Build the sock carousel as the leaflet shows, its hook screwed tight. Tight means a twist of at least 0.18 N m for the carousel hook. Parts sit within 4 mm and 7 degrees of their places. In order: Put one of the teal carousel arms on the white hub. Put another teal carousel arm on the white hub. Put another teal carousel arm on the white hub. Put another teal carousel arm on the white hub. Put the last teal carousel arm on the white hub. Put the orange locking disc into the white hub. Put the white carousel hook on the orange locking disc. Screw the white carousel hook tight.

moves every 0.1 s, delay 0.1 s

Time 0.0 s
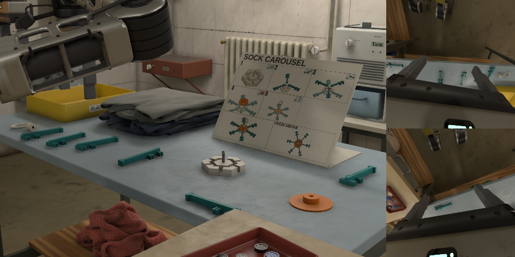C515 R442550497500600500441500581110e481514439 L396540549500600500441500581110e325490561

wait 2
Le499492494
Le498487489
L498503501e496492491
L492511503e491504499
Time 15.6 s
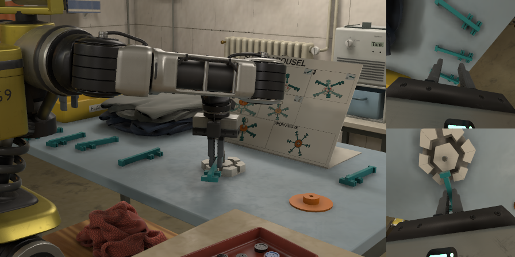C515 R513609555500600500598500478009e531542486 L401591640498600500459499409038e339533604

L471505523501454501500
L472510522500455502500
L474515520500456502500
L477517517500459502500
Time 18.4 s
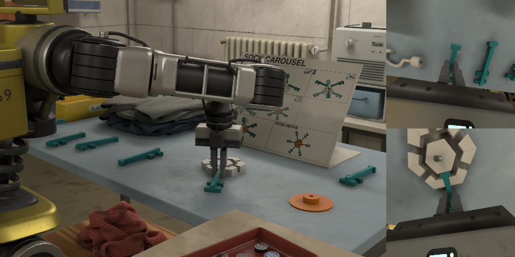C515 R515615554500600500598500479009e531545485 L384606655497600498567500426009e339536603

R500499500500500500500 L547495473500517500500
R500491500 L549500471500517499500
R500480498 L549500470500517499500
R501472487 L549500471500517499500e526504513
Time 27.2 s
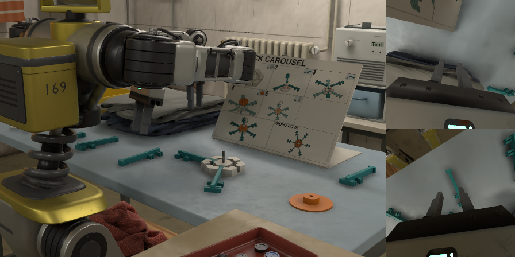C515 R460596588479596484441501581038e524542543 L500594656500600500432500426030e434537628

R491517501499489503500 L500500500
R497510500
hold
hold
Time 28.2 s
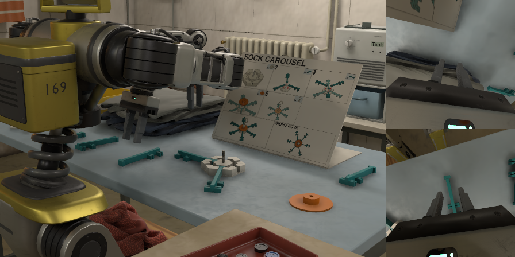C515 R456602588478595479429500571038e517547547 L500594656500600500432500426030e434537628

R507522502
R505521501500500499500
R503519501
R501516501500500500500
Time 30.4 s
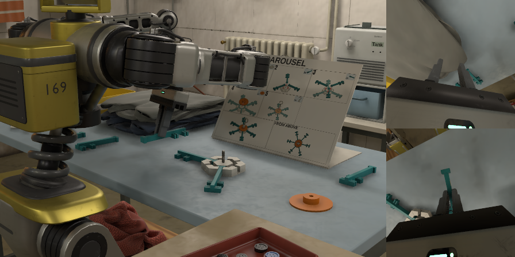C515 R479598586475595482441500581009e531544537 L470579658490599503480501402038e409531636

R554500491499508501500 L440500494500477505500
R554500491500508501500 L441500493499477505500
R554500491500508500500 L441500491498477505500
R554500491499508500500 L441501489498477505500
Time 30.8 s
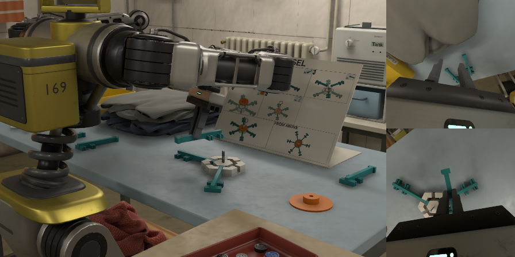C515 R502597582471595485451499587009e541544524 L444578655483599498515500401038e387531635

R555500492499508500500 L442501488498477505500
R555500492500508500500 L443502487497476506500
R552502492500508500500 L444505485496475506500
R540512493500508500500 L450517483496474506500
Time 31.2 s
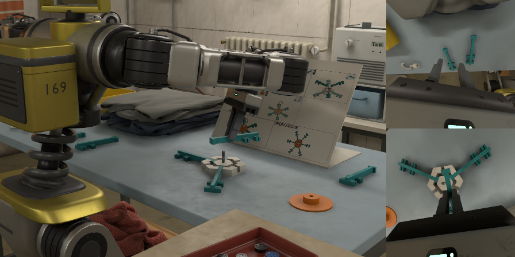C515 R526598579469594488462500593009e547543515 L419579650478597488548500413038e368532629

R527522496500507500500 L459531483495473506500
R513525499500504500500 L471540484494475506500
R504521500500502500500 L482543486494479505500
R500512500 L490536491497486503500
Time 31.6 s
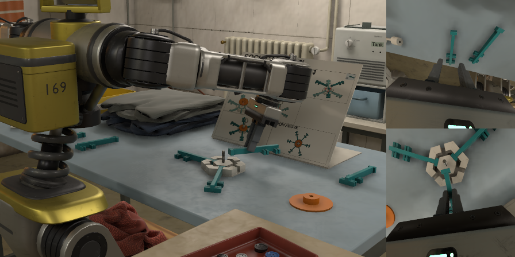C515 R536606577467594490470500595009e548546511 L404593642478593472578500437038e355533621

L495525496499493501500
L499512499
L500504500500500500500
L500500500
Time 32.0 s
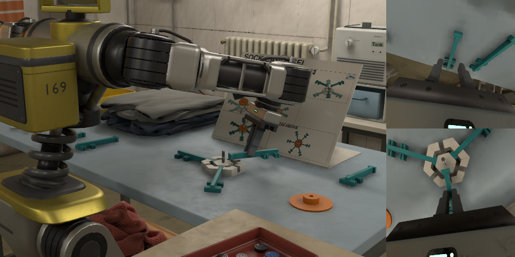C515 R536608577468594490470500596009e547547511 L402602641479592468583500445038e354535620

hold
hold
R503501502499499500500 L501508500
R506502504499498500500 L502517500
R504502504 L501522500
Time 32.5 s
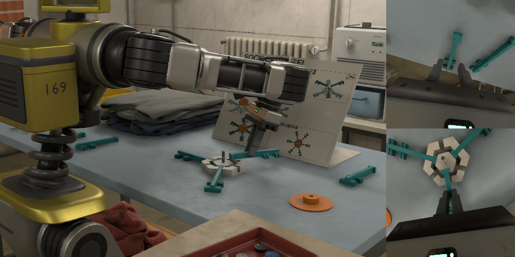C515 R537608578467594489469500595009e547547512 L402604640479592468583500445038e354535620

L501522500
R500503500 L501519500
R500505500 L500515500500500500462
R500506500 L500509500
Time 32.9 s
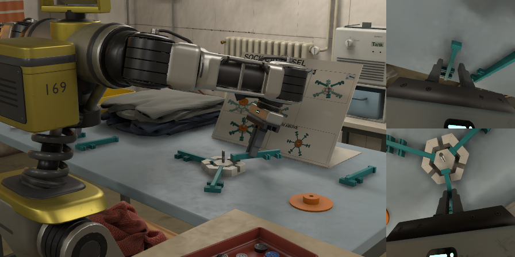C515 R537609578468594489469501595009e546548514 L402613641479592468583500445038e357537622

R500505500
hold
hold
hold
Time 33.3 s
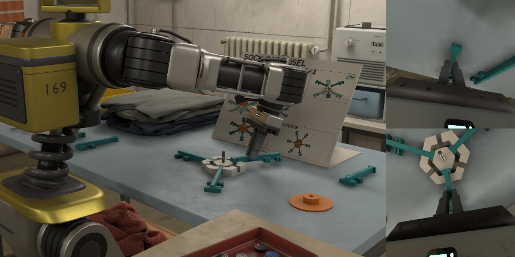C515 R537611578468594489469501595009e546549514 L402614640478592468583500445009e357537622

R500506500 L500489500
R501511501 L502477500501502499500
R500509500 L513472497503513498500
R500503500500500500521 L526475494505525496500
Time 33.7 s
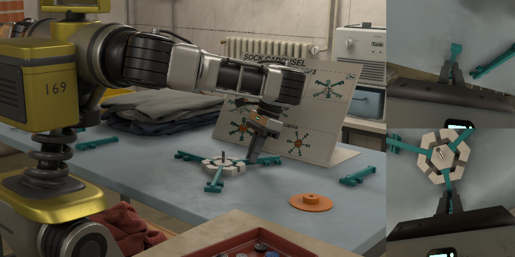C515 R537614579468594489469501595009e546550514 L403608640479593470581500442009e356536622

L540485490506533494500e518498513
R501499500 L549496486505537493500
R501489500 L553500483504537493500
R503478501501503499508 L554501480502535493500
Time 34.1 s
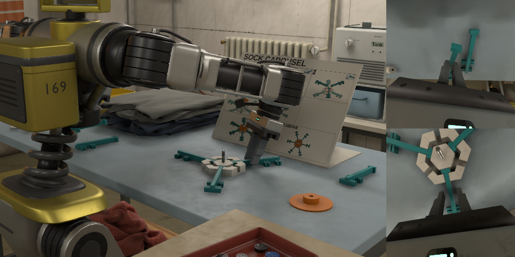C515 R538614579467594489469501595030e545550514 L421603636477597490543501410009e363536626

R512475503501516496500 L553500478501534493500
R521477504501529494500 L553500476500534494500
R530478503500539492500 L552500475500534496500e549503512
R535479501499544491500 L551500473500533498500e553503509
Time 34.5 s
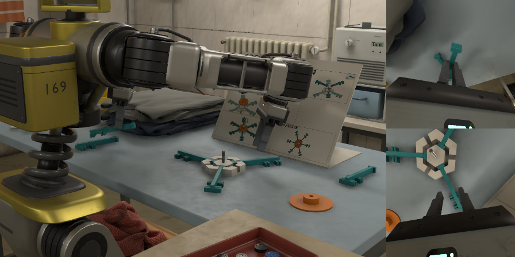C515 R544603580472596499498500600038e548545510 L445603626483599502492500400009e380539633

R538484495498546493500 L550500473500533499500e555502505
R539490490498546494500 L549500472499534499500
R540497487498546496500 L550500473500534500500
R539499486498546498500e504493485 L551499474501534501500
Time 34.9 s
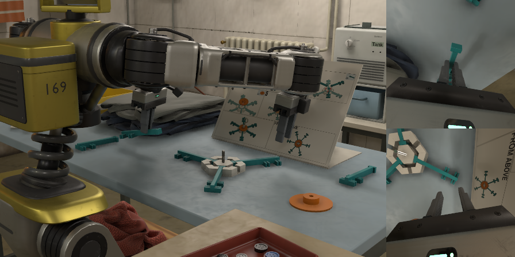C515 R561597577486598511562500579038e552540502 L466603614487599509444500417009e404540636

R538501485499546499500 L551500474503534502500
R538500485500546500500 L551500476504534502500
R539500485502546501500 L552499477505534502500
R540500487504546500500 L553499478505533502500
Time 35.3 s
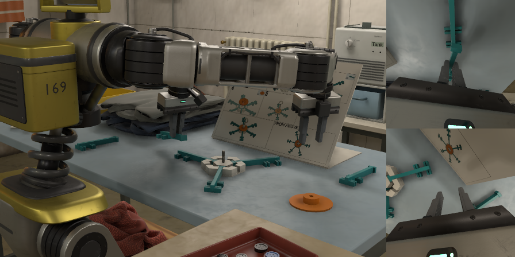C515 R577597571496599516598500521038e553538496 L489603604491598519411500455009e429540630

R543500486506546499500 L554499479506532501500
R545500485507546498500 L553500480506530500500
R543502484506542497500 L551502481506528499500
R538506485505535497500 L545505484506525499500
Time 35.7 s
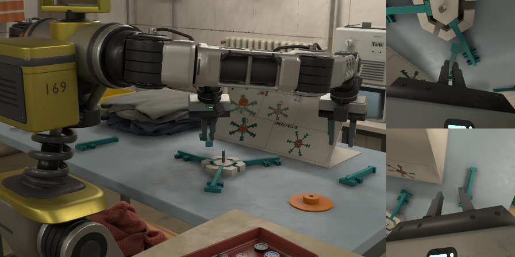C515 R596597565511597522589500454038e554539491 L512603594500595530400500501009e449538617

R525511489503523497500 L529511490504516499500
R511513495502511498500 L514515496501507499500
R503509499501504499500 L504511500500502499500
hold
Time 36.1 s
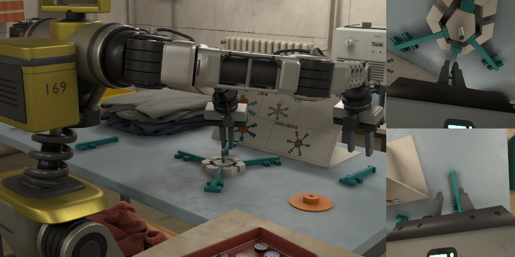C515 R605602561521595522572501430038e554540490 L523608591507594534402500521009e458540608

hold
hold
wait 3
R504508498 L499503501
R507517497499500500500 L499506502500500501500
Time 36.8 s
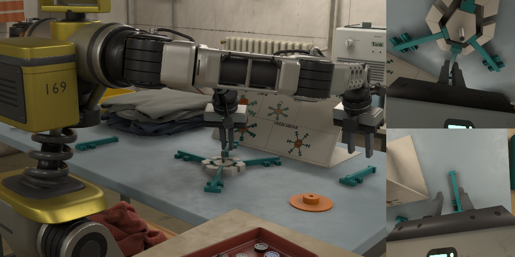C515 R605602561521595522571501430038e554541490 L523608591508594534402501521009e458540608

R507521497 L500508501
R505521498 L500506500
R503519499 L500504500
R501516500
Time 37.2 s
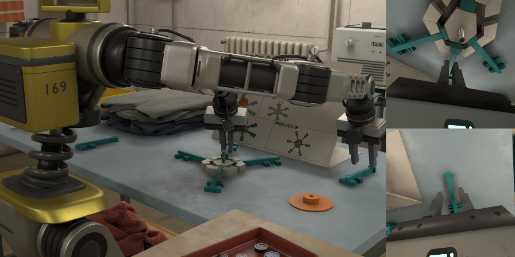C515 R608610560521596521571500430038e553545493 L523610591507594533402500521009e458541608

R501509500
R500503500
hold
R500500500500500500462
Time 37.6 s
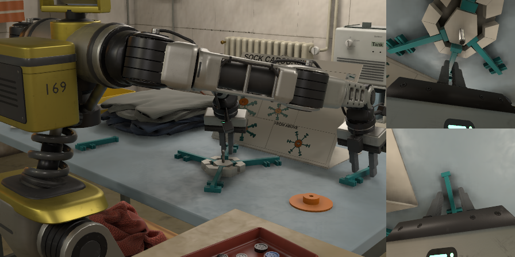C515 R608615560521595521571500430038e552547494 L523611591507594534402500521009e458542608

hold
hold
hold
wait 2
R500488500 L500507500
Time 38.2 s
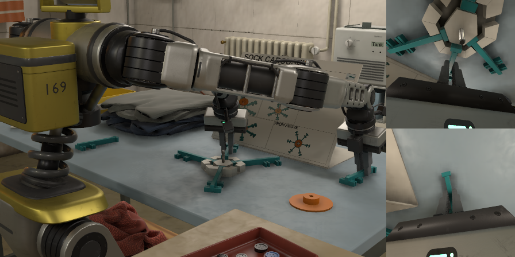C515 R608615560521595521571500430009e552547494 L523611591507594534402500521009e458542608

R498474501500498500500 L500512500
R491460503500489500500 L500509499
R481455505499479500500 L500503499500500500521
R466463507499472500500
